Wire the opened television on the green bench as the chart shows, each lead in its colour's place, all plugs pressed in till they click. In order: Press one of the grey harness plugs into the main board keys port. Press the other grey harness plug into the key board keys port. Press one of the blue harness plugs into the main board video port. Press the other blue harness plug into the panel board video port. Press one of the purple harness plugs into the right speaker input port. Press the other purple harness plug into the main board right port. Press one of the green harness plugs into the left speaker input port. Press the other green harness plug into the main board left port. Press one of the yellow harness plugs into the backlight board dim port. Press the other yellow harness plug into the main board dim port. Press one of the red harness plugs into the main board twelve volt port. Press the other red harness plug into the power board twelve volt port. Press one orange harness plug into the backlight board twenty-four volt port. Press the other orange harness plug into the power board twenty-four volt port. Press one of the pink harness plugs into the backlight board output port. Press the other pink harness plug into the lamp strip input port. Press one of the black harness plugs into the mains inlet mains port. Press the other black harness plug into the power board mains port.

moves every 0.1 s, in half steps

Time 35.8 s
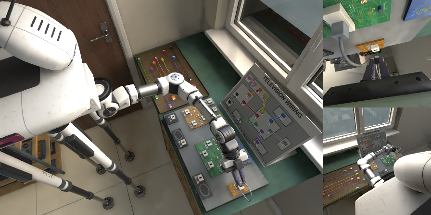C557 R560733296528561426594500535014e493698415

R500520500e496512504
R500514500
R500510500
R494510497
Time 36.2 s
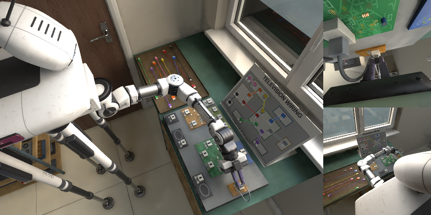C557 R560737296528559425594500535014e492700415

R492510497
R500512500
R508514503
R506516503
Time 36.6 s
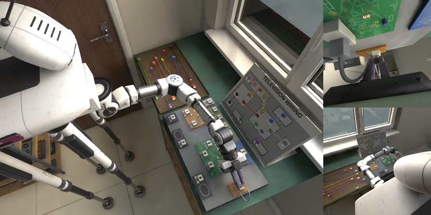C557 R560737296528558424594500535014e492701415

R502518500
R500518500
hold
hold
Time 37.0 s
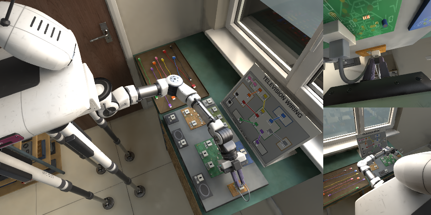C557 R560737296529558424594499535014e492701415

R500508500
R500498498
R500496502
R500498504
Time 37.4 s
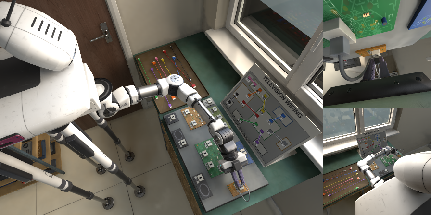C557 R560736296528560425594500535014e492700415

R500502504
R500506502
R496508498
R494510497
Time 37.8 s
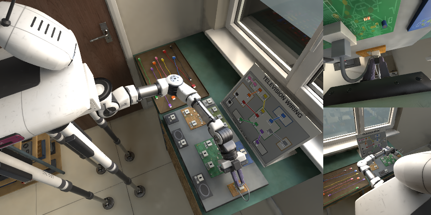C557 R559737297529559425593499535014e492701416

R500512500e502496498
R508514503
R506516501
R500516498
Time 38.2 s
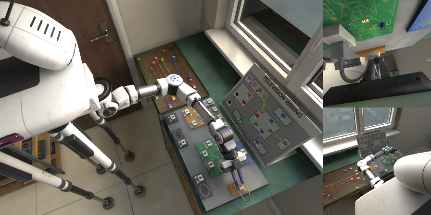C557 R560737297528559424594500535014e492700416

R498516498
hold
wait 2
R500516498
R500518498
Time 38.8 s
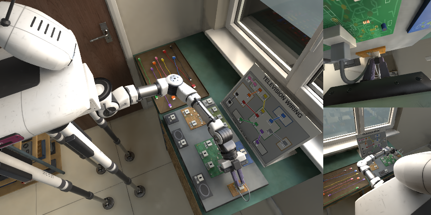C557 R560737297529558424594499535014e492701416

R500522498504500502500
R500524498
hold
hold
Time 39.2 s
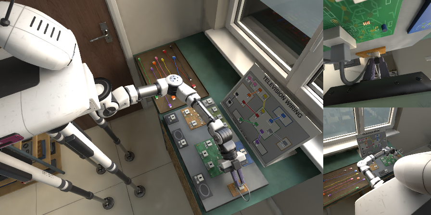C557 R560738297529558424594499535014e492701416

R500514498
R500506498504500502513
R500504498504500502500
hold
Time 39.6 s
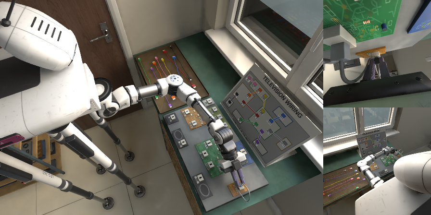C557 R560738297529559425594500535019e492701416

hold
hold
hold
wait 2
R500498496
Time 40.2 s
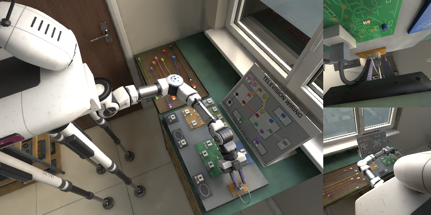C557 R560738297528560425594500535027e492700415

R503496492
R505494490500502502500
R503496490
R501498494
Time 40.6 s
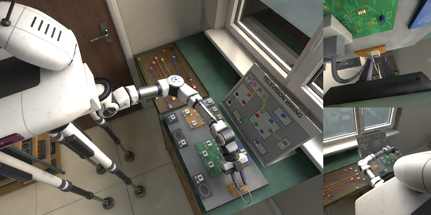C557 R560737295527560425594501534027e493700413

hold
R502498500
hold
R500500500500500500473
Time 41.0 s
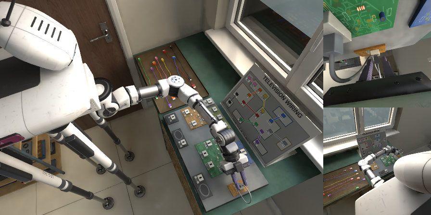C557 R561737295527560425594500534027e493700413

hold
hold
hold
hold
hold
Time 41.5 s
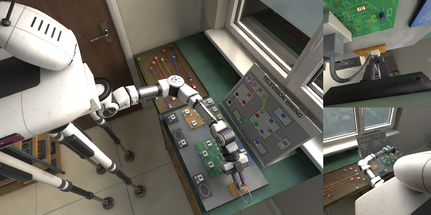C557 R561737295527560425594500534014e493700413

hold
hold
R500504500488500497500
R500506500479500492500
R500512500488500497500
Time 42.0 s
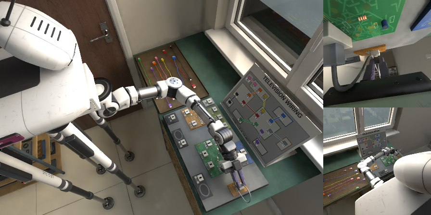C557 R560737295529551419594501535014e491705415

R500516498502500502500
R500520498498500498500e498508500
R500522500488500495500
R500524498494500499500
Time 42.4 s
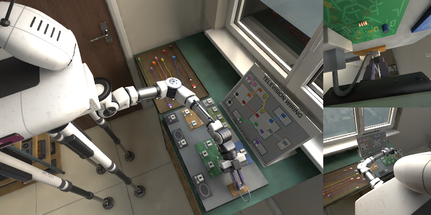C557 R560737295530550419594500534014e490707416

R500524498500500502500
R500522496500500502500
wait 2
R500512498
R500506498498500500513
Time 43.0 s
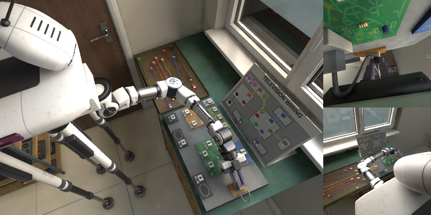C557 R560738295529552420594500534014e490706415

R500504498
hold
hold
hold
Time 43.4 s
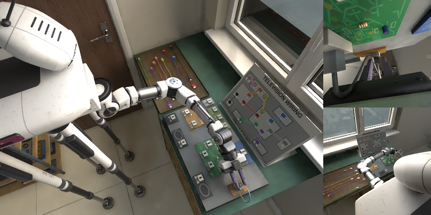C557 R560738295530552420594500535027e490706415

hold
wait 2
R497496508
R492488517
R487474531
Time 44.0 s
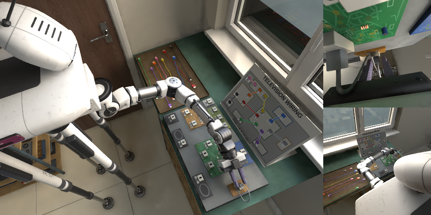C557 R560737297529551419594500534027e489706417

R484462543e482482541
R481452555e477474550
R476448562502502502500
R473454574504502502500
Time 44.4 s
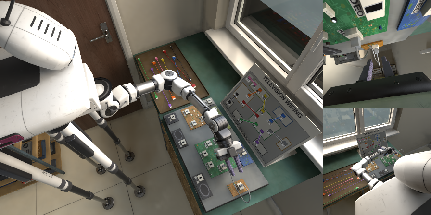C557 R556727308529552419594500534027e484702428

R470462584504502502500e456484562
R468476593504502502500e446492565
R465486599504502500505e436500567
R465492603504502500500e430508562
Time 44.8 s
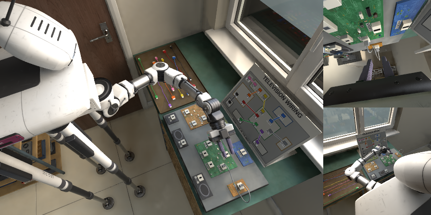C557 R549721328528554421594500534027e473700442

R465496603504502502500e429512554
R467500603504504502500e427510550
R469502606504504502500e426508546
R467502605504502502500e426510540
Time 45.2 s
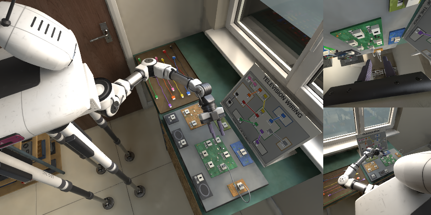C557 R541721350527556422595500532032e457702453

R467502605504502502500e427510534
R469504606504502502500e427508530
R469504606504502502500e432506524
R467502605504502500500e434504520
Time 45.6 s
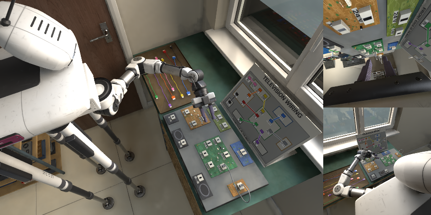C557 R534721373525559423595500532032e441704460

R467502605504502500500e436500518
R469502606506502503500e442498515
R469502606e447498511
R469502606504502502500e451496510
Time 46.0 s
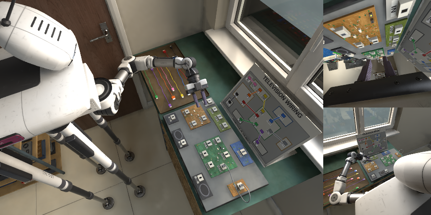C557 R527721396524561425595500531032e427704463

R467504605504504502500e457492508
R467504603504504502500e461490507
R469508602504502502500e463492505
R471522596506500503500
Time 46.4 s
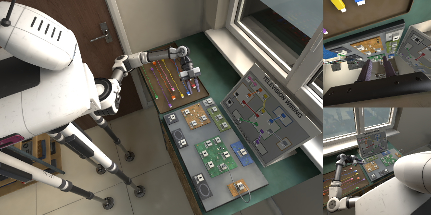C557 R520722419522563426596500529032e418702464

R472536590
R475548576504502500500e480514496
R480552563504502500500e486506499
R486544545504502502500e494508497
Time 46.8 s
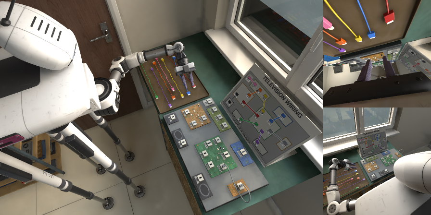C557 R514732435521565427596500528032e413705464

R491530529e498508498
R497516514e498500500
Re498500500
hold
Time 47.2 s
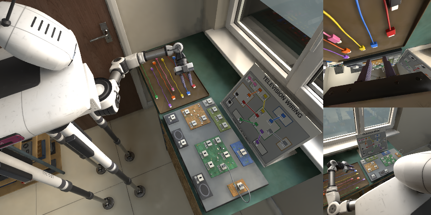C557 R513736439521566428596501528032e413706464

hold
R500510498
R501524494
R501540492498502500500
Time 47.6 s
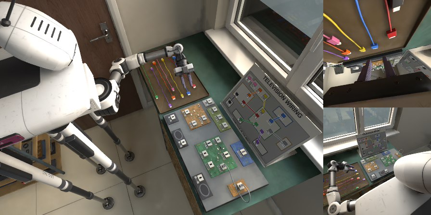C557 R513738439521566428596501528032e413707463

R499548490
R499544492e499518494
R500532496500500498500e498510496
R500522500
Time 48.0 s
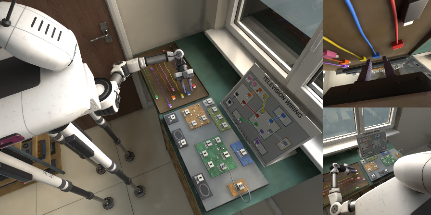C557 R513747437520565427596500527032e413712462

R500514500500500500500
R500506500
hold
R500500500
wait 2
R500500502
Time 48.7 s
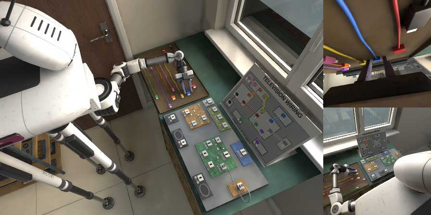C557 R513749437520565427596500527032e413713461

R500502502502500500468
hold
hold
hold
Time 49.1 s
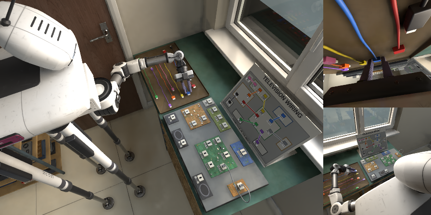C557 R513749437520566428596500527021e413712461

hold
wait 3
R500492502
R499478506504500500500
R497458516510498503500
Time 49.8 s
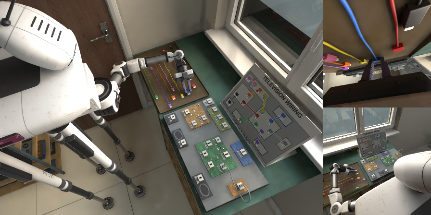C557 R513747438520567428596500527020e413711462

R496442528516498505500e498448518
R493426537523498508500e500422524
R490414545529498509500e502412522
R490410549531498509500e505410516
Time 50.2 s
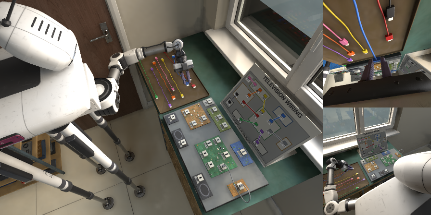C557 R511732446517579441596500529020e413696466

R489408551531498511500e509406513
R489410551531498511500e509402509
R489410551531498511500
R489410555531498511500
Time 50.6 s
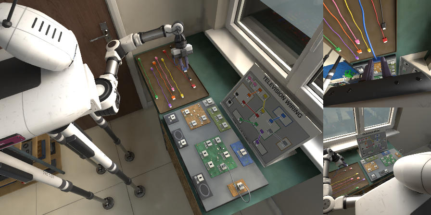C557 R509712457511592461595501530020e414676468

R487412561531496511500e511418493
R483416573527496508500e509422491
R481418581525498508500e509428487
R480422589523498508500e513438485
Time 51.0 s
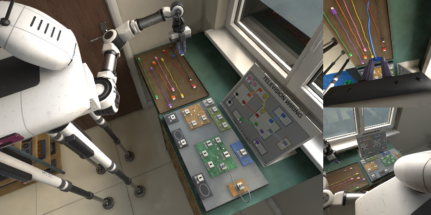C557 R505693473506598482594501533020e417659466

R480424593521498508500e518442483
R478430590520498506500e518448483
R481438579518500506500
R487454559514500505500
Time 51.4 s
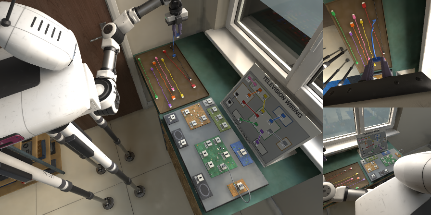C557 R501678491501600496594500534020e421648462

R490470539510500503500
R496486520
hold
R500502500
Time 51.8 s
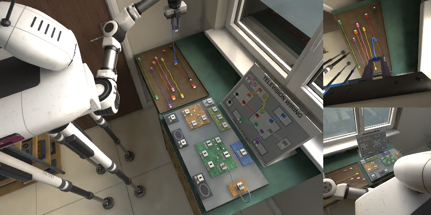C557 R500674497500600500594500534020e423646461

hold
hold
hold
hold
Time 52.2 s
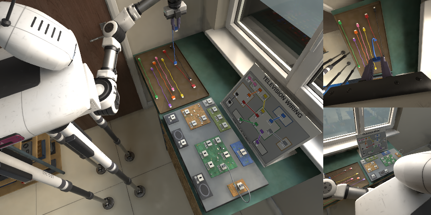C557 R500674497500600500594500534020e423646461

hold
hold
R497500484
R495498461
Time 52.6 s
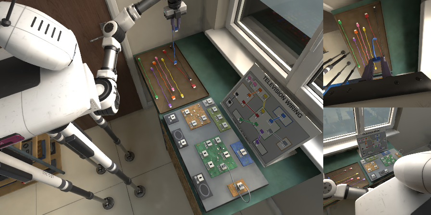C557 R500674495500600500594500534020e422646461

R494496431e468490499
R492496405e462486497
R490494385e464488497
R489492373e470488495
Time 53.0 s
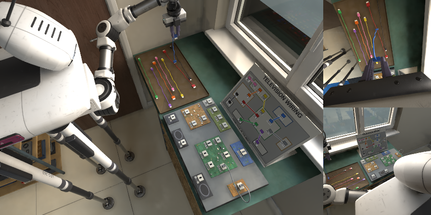C557 R498673476500600501594500534020e414644461

R490492369e476484494
R490494369e487482493
R490494369e495480492
R490494369e503476488
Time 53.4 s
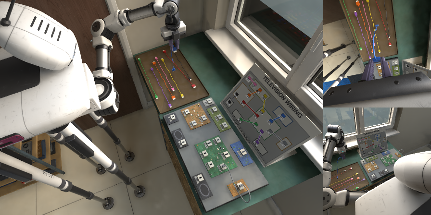C557 R496672448500600500594500534020e410640459

R490492367e509472487
R490494367e520470484
R490494367500500500500e539488493
R494496369e558500497
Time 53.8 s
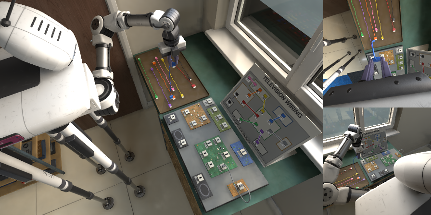C557 R493670419500600501594500534020e415635457

R499502371502500502500e583502493
R507510374506500503500e604500485
R519520377510500505500e617492468
R527526382512500505500e631494453
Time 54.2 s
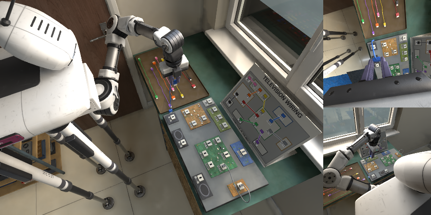C557 R495673392498600506594500534020e436634453

R528530384516500505500e636498440
R530532388516500505500e633500425
R530536392516500505500e622504414
R529538398516500505500e615514408
